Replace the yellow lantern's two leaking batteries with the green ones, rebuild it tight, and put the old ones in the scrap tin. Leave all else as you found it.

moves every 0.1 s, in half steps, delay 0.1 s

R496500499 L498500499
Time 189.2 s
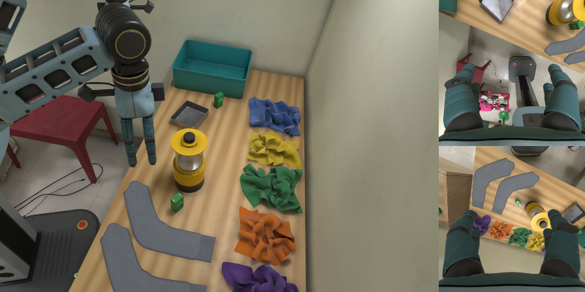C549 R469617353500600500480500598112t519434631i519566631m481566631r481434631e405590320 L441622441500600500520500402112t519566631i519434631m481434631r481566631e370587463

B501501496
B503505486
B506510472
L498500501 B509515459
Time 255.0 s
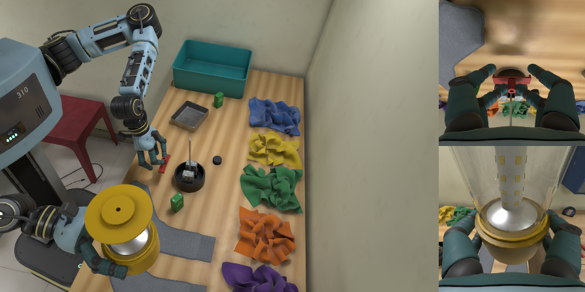C549 R467648308596526489489500401097t519444631i519558631m481557632r481444631e351653276 L463701398530595495516500599049t519532631i519467631m481487627r481513627e450623472

L494554500
L496534501
hold
hold
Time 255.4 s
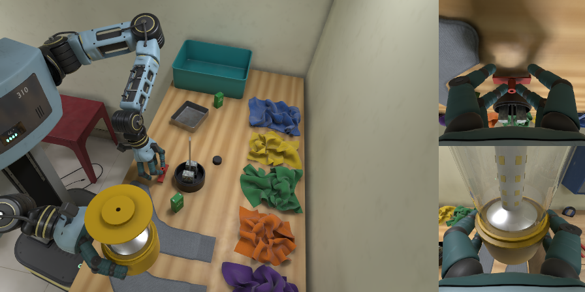C549 R467648308596526489489500401097t519444631i519558631m481557632r481444631e351653276 L462710398530595495517500599049t519532631i519467631m481487627r481513627e451626470

L498502501
hold
hold
hold
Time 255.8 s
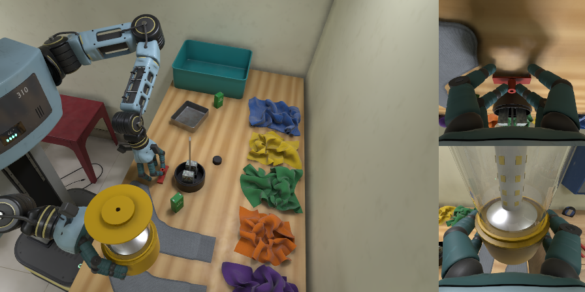C549 R467648308596526489489500401097t519444631i519558631m481557632r481444631e351653276 L462711398530595495517500599049t519532631i519467631m481487627r481513627e451626470

Lm500491500r500509500
Lm500491499r500509499
Lm500493498r500507498
Lm500488501r500512501
Lm500485503r500515503
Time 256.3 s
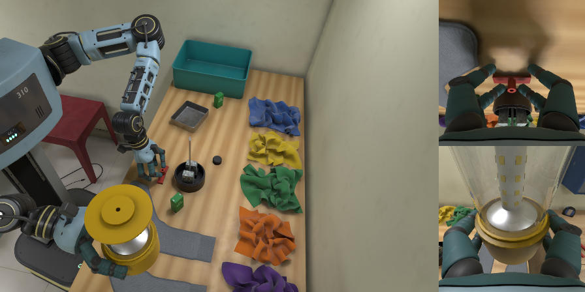C549 R467648308596526489489500401097t519444631i519558631m481557632r481444631e351653276 L462711398530595495517500599049t519532631i519467631m481480626r481520626e451626470

Lm500490503r500510503
Lm500494503r500506503
Lm500497502r500503502
hold
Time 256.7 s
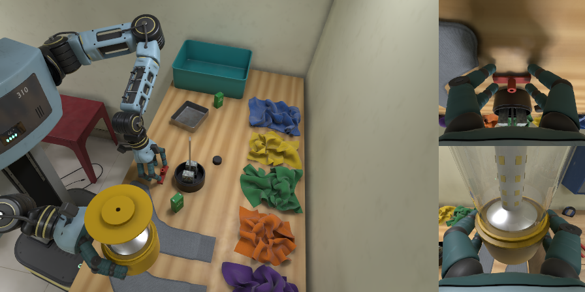C549 R467648308596526489489500401097t519444631i519558631m481557632r481444631e351653276 L462711398530595495517500599049t519532631i519467631m481467630r481533630e451626470

hold
L499486502m500499501r500501501
L500470500500496500500
L508448494500484500500
L520430487499466502500e497468481
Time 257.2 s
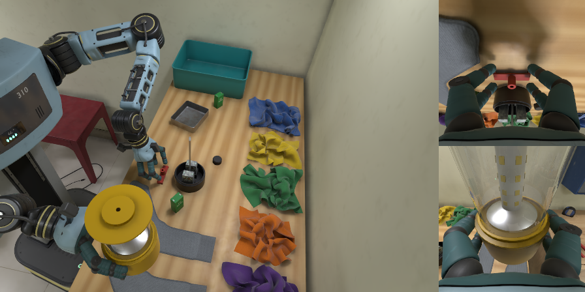C549 R467648308596526489489500401097t519444631i519558631m481557632r481444631e351653276 L462707398530595496514500599049t519532631i519467631m481466631r481535631e451625470

L538424475500436506500e502466455
L553428465500408508500e507474431
L562438457497386510500e509486415
L565450454495374511500e509496411
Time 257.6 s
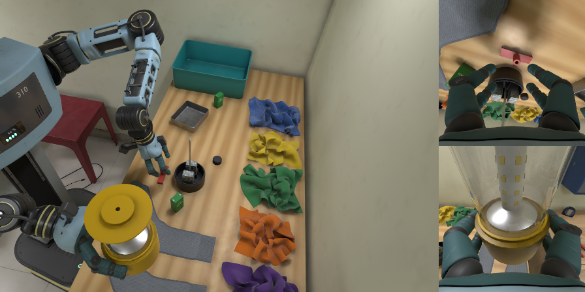C549 R467648308596526489488500401097t519444631i519558631m481557632r481444631e351653276 L470695393525596509468500595049t519532631i519467631m481466631r481535631e451620461

L567466455492370508500e507506410
L568482459492374508500e506520414
L562500464491388504500e503526424
L557510468491406502500e502532434
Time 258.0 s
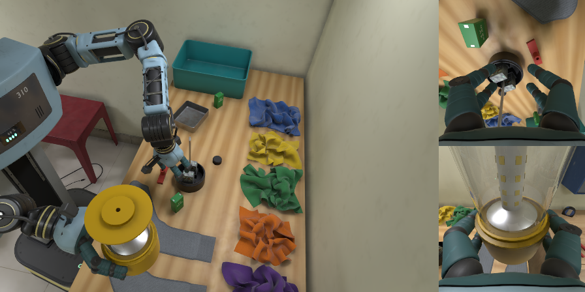C549 R467648308596526489488500401097t519444631i519558631m481557632r481444631e351653276 L481691385509598518413499549049t519532631i519467631m481466631r481535631e452622447

L544514477494432500500e500526448
L532514484494454498500
L517510492497476497500
hold
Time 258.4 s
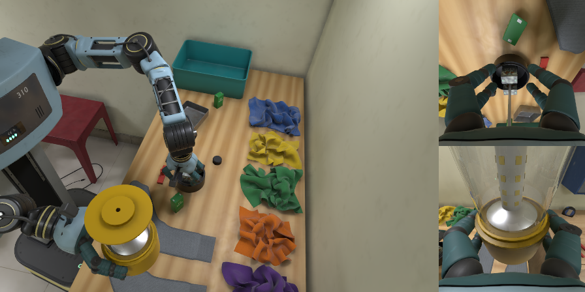C549 R467648308596526489489500401097t519444631i519558631m481557632r481444631e351653276 L487694381502598517402499518049t519532631i519467631m481466631r481535631e452626440

hold
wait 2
L499498502500500500500
L499500504
L499506504
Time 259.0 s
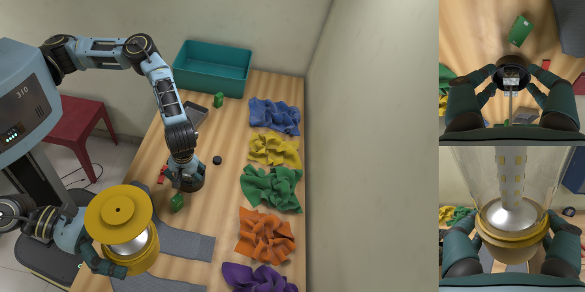C549 R467648308596526489489500401097t519444631i519558631m481557632r481444631e351653276 L488694381503599517401500517049t519532631i519467631m481466631r481535631e452626440

L500514506
L501526511
L503536513
Rt500535500m501457498 L501536513
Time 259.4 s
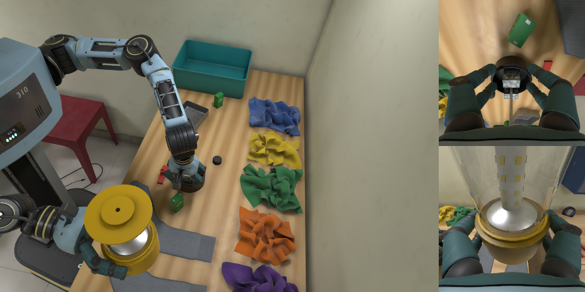C549 R467648308596526489489501401097t519444631i519558631m481557632r481444631e351653276 L488698382503599517401500517049t519532631i519467631m481466631r481535631e453628440

L501528511
hold
L498506506
hold
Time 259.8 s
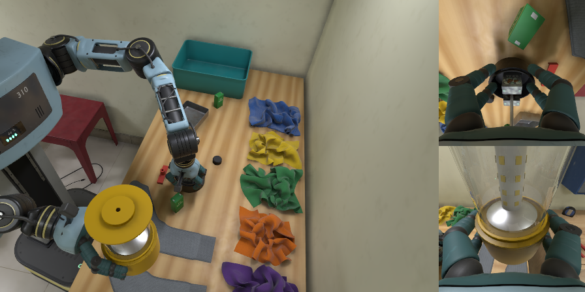C549 R467648308596526489489500401097t519444631i519558631m481557632r481444631e351653276 L489702383503598517401500517049t519532631i519467631m481466631r481535631e453629441

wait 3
Lm500507500r500492500
Lm500509502r500491502
Lm500518497r500482497
Lm500517496r500483496
